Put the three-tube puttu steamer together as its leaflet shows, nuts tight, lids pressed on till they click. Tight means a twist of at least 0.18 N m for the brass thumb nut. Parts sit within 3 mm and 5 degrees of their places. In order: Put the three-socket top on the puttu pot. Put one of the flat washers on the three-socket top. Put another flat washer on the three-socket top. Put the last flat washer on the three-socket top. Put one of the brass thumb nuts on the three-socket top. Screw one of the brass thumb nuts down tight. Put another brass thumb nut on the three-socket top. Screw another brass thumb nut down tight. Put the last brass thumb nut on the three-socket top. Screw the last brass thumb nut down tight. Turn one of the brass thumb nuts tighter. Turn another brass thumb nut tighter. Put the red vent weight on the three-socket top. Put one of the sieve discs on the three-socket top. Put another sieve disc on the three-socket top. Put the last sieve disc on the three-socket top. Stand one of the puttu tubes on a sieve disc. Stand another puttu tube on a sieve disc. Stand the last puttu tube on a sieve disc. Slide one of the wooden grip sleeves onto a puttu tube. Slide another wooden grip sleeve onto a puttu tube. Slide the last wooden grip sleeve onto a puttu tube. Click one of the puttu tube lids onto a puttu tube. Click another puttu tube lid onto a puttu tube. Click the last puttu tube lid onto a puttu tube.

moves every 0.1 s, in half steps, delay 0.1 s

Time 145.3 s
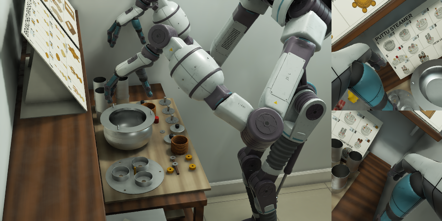C531 R461730776500600500402500482119t521486652i530630654m506630655e554764783 L472720639500600500598500519119t521513652i530370654m506370654e580720583

hold
B500501500
B499504498
B497507496
B496511494
B495515493
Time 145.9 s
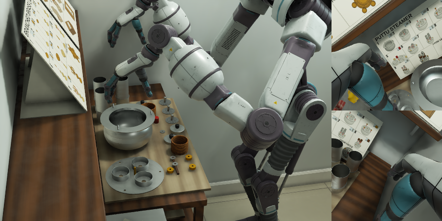C531 R462730775500600500402500483119t521486652i530630654m506630655e556764781 L472720638500600500598500518119t521513652i530370654m506370654e580720581

B493520491
B492523489
B491526487
B491529485
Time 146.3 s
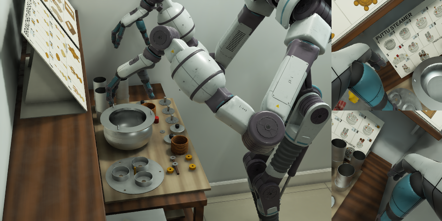C531 R468730772500600500401500485119t521486652i530630654m506630655e563764775 L474720635500600500599500515119t521513652i530370654m506370654e580720575

B489532484
B488534483
B488536482
B488538481
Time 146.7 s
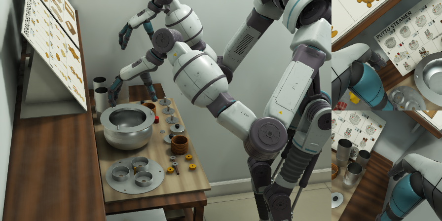C531 R477730767500600500401500490119t521486652i530630654m506630655e572764766 L477720630500600500599500511119t521513652i530370654m506370654e580720565

B487540480
B486541479
B486542479
B486542479
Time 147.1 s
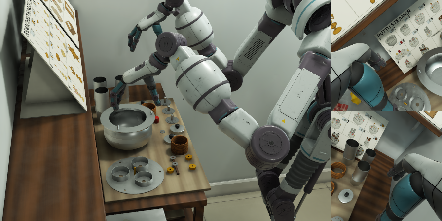C531 R488730761500600500400500496119t521486652i530630654m506630655e583764754 L480720624500600500600500505119t521513652i530370654m506370654e579720552

B486542479
B486542479
B486541479
B487540480
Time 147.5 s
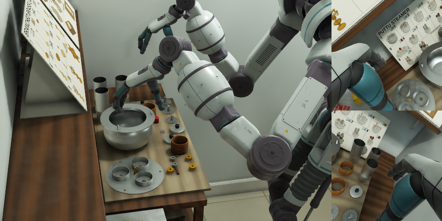C531 R499730753500600500400500501119t521486652i530630654m506630655e593764741 L483720617500600500600500499119t521513652i530370654m506370654e577720540

B487539481
B488537482
B489534483
B489532484
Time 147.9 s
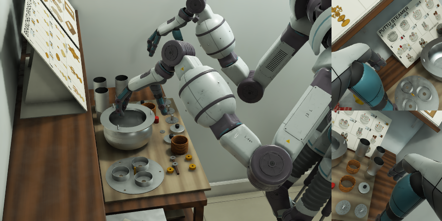C531 R509730746500600500400500507119t521486652i530630654m506630655e601764728 L485720610500600500600500494119t521513652i530370654m506370654e575720529

B490529485
B491527486
B492523488
B493520490
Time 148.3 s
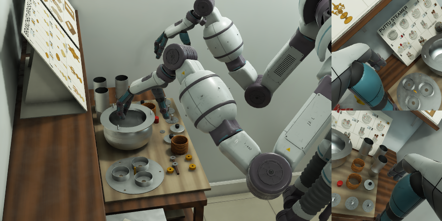C531 R516730740500600500401500511119t521486652i530630654m506630655e607764719 L486720606500600500599500490119t521513652i530370654m506370654e574720521

B495516493
B496512494
B497508496
hold
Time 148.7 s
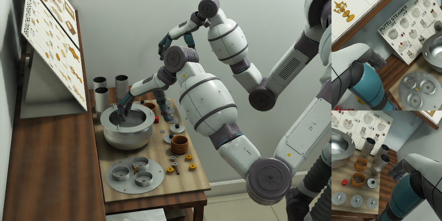C531 R519730737500600500401500513119t521486652i530630654m506630655e610764715 L487720603500600500599500488119t521513652i530370654m506370654e573720517

hold
hold
hold
hold
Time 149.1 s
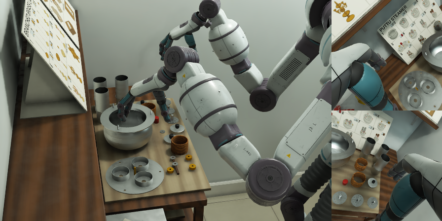C531 R519730737500600500401500513119t521486652i530630654m506630655e610764715 L487720603500600500599500488119t521513652i530370654m506370654e573720517

hold
hold
Li501500500
Li502500500m501500500
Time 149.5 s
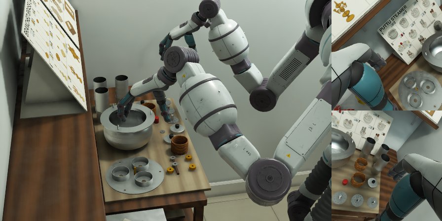C531 R519730737500600500401500513119t521486652i530630654m506630655e610764715 L487720603500600500599500488119t521514652i530371654m506370654e573720517

Li503500500m502500500
Lm503500500
hold
hold
hold
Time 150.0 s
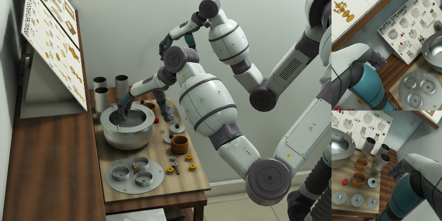C531 R519730737500600500401500513119t521486652i530630654m506630655e610764715 L487720603500600500599500488119t521514652i533371654m509370654e573720517

hold
L496514505500506500500t500498501i501505501m500502500
L491528509500514500500t500495501i501508501m500506500
L487542514500520500500t500492501i500510500m500509500
L484548515500522500500t500490501i500510500m500510500
L481558518500526500500t500489501i500510500m500510500
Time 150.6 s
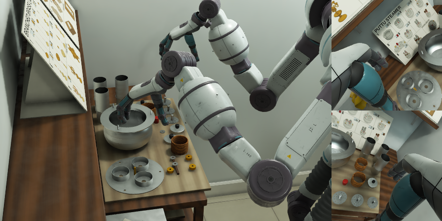C531 R519730737500600500401500513119t521486652i530630654m506630655e610764715 L485726605500600500597500478108t521508653i534381655m509378654e574722517

L479564521502530501500i500510500m500510500
L477570522502534501500i500510500m500511500
L477574522502536501500t500498498i500505500m500511500
L478578523502536501500t500495499i500504500m500505500
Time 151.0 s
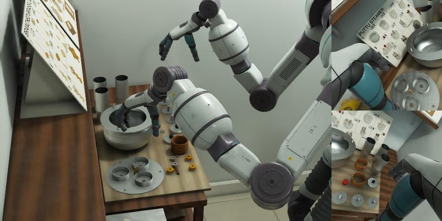C531 R519730737500600500401500513119t521486652i530630654m506630655e610764715 L481739609500600500590500457085t522498654i534394655m509391654e576725518

L478580523502536501500t500491500m500504500
L479580521502536501500t500498500i500502500
L483580518500536500500t500487500i500508500m500509499
L485574513500534500500t500499500i500501500m500501500
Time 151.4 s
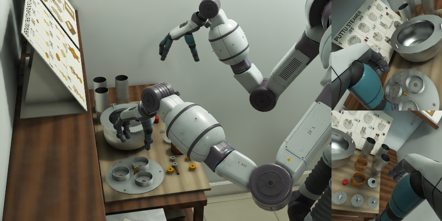C531 R519730737500600500401500513119t521486652i530630654m506630655e610764715 L476755614500600500577500436074t522491654i534397655m509397654e576728521

L489568510502530501500
L492560507502518501500t500502500i500496500
L498552505m500498500
L498542504
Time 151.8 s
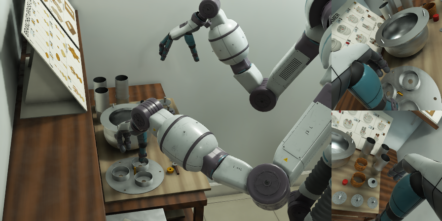C531 R519730737500600500401500513119t521486652i530630654m506630655e610764715 L474768616500600500565500424071t522489654i534398655m509398654e576731524

L499534502
L499526502
L500518500
hold
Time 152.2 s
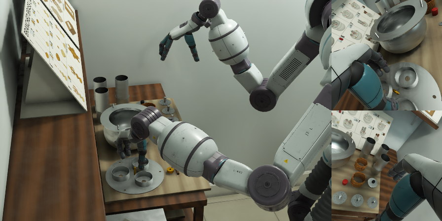C531 R519730737500600500401500513119t521486652i530630654m506630655e610764715 L474775616500600500565500424071t522488654i534397655m509397654e577733525

L500502500
hold
hold
L501512503
L501526503
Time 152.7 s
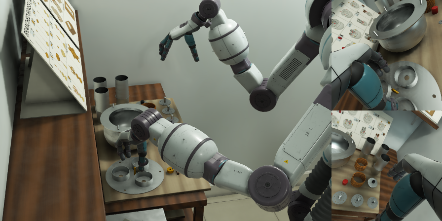C531 R519730737500600500401500513119t521486652i530630654m506630655e610764715 L474776616500600500565500424071t522488654i534397655m509397654e577733525

L503540503
L502542501
L502536501
L500528500
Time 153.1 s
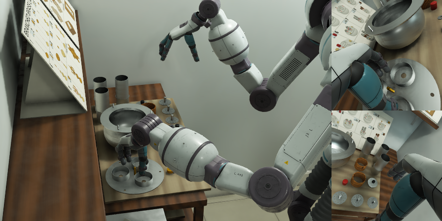C531 R519730737500600500401500513119t521486652i530630654m506630655e610764715 L475783617500600500565500424071t522488654i534397655m509397654e579736526

L500514500
hold
L500500500
hold
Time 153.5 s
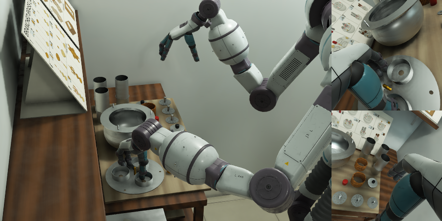C531 R519730737500600500401500513119t521486652i530630654m506630655e610764715 L474786617500600500565500424071t522488654i534397655m509397654e579736527

hold
Lt500497500i500503500m500503500
Lt500496500i500505500m500505500
Lt500495500i500501500m500505500
Li500499500m500505500
Lt500496500m500505500
Lt500496500m500505500
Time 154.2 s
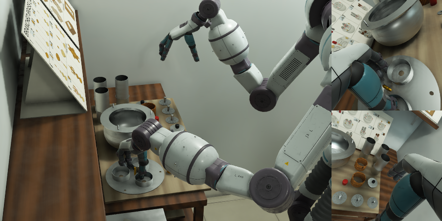C531 R519730737500600500401500513119t521486652i530630654m506630655e610764715 L475786617500600500565500424062t522482654i533398655m509403655e579736527

Lt500501500m500505500
Lm500505500
Lm500506500
Lm500506500
Lm500506500
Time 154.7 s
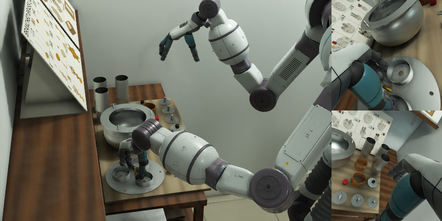C531 R519730737500600500401500513119t521486652i530630654m506630655e610764715 L474786617500600500565500424061t522484654i533398655m510408655e579736527

Lm499506500
Lm499507499
Lm499507499
Lm500507499
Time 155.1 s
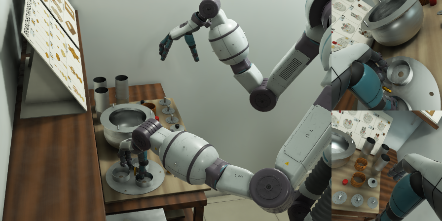C531 R519730737500600500401500513119t521486652i530630654m506630655e610764715 L475786617500600500565500424059t521485654i533398655m509413655e579736527

Lm500507499
hold
Lm500507500
hold
Lm499504499
Lt501487499i500505500m499506497
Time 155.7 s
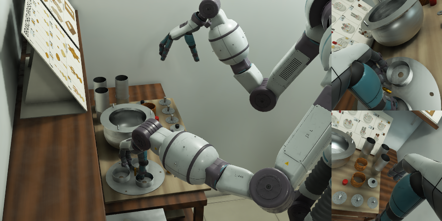C531 R519730737500600500401500513119t521486652i530630654m506630655e610764715 L474786617500600500565500424058t521486654i533398655m510418656e579736527

Lt502476497i500511499m499510495
Lt503467494i499515498m499514494
Li499515498
L498492499t504469494i500519498m499511497
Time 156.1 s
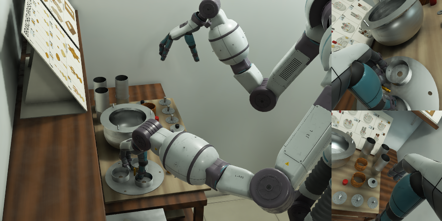C531 R519730736500600500401500513119t521486652i530630654m506630655e610764715 L475786616500600500565500424048t519479653i532398654m510424652e580736527

L500478500i500520498
L499456502
L499436502
L498418499t508472494m498509496
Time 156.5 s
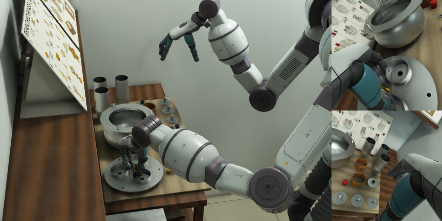C531 R519730737500600500401500513119t521486652i530630654m506630655e610764715 L474779617500600500565500424046t517478653i532400654m510425653e578734526

L500404500
L500396500
L499392502
L498398514e465464499
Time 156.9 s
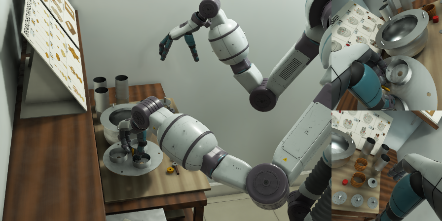C531 R519730737500600500401500513119t521486652i530630654m506630655e610764715 L474759616500600500565500424045t518478653i532399655m510425653e574728523

L492410541e458470520
L487438571t509472494e452484546
L484470594e451498568
L484496607e455508579
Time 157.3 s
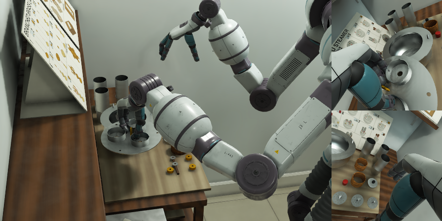C531 R519730736500600500401500513119t521486652i530630654m506630655e610763715 L472746628500600500565500424045t518478653i531399655m510425653e565724531

L482504611500500500500e457510584
L481498610e459504585
L483500609e463502586
L483500604e466500584
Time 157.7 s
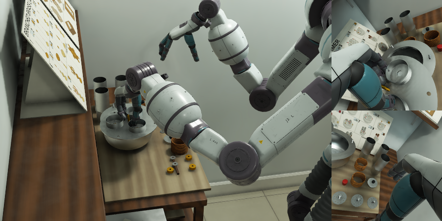C531 R519730737500600500401500513119t521486652i530630654m506630655e610764715 L469747650501600500565499424045t518478653i531399655m510425653e556726549

L485502596e471498577
L486502584t510472494m498508497e478496567
L490504570501498503500e485498557
L493506549
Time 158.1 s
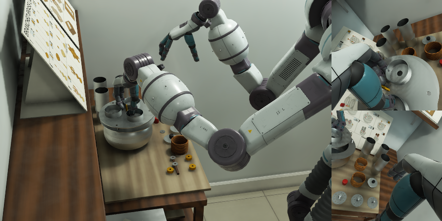C531 R519730737500600500401500513119t521486652i530630654m506630655e610764715 L466748668501600500565500424046t519478653i531399655m510425654e551725563

L497512530
L499510513500500500500
L499502506
hold
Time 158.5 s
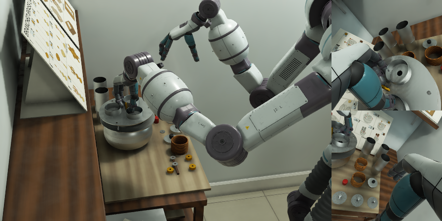C531 R519730737500600500401500513119t521486652i530630654m506630655e610764715 L465750672500600500565500424046t519478653i531399655m510425654e551725567

hold
hold
L505506502498498504500
L509512504497498507500
L509518504
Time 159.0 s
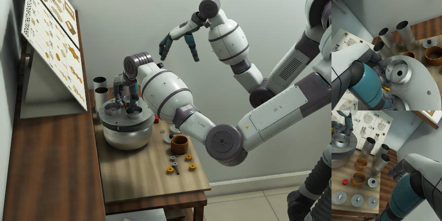C531 R519730737500600500401500513119t521486652i530630654m506630655e610764715 L466751673499600500566500425046t519478653i531399655m510425654e552726567

L504514502
L503514499
L503514499
L502514501
